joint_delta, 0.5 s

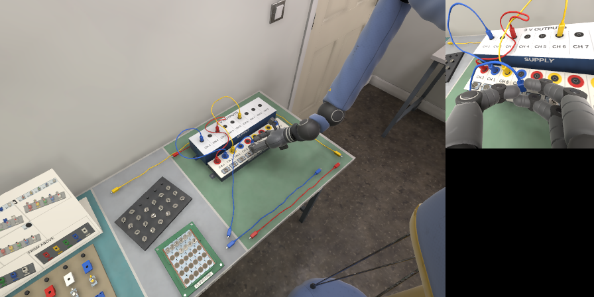R joints 61 84 -126 123 31 -45 -166, 530 -559 82, 72 -17 -68, -45 -85 -26, 0, tips 0 -11 160, 15 16 162, -15 -1 156. Torso joints 894. Base. Camera 494 119 921, 15 -60 -79, -98 -20 -4

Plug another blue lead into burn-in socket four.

R515493522478442504541500t500520486i500473483m500491494
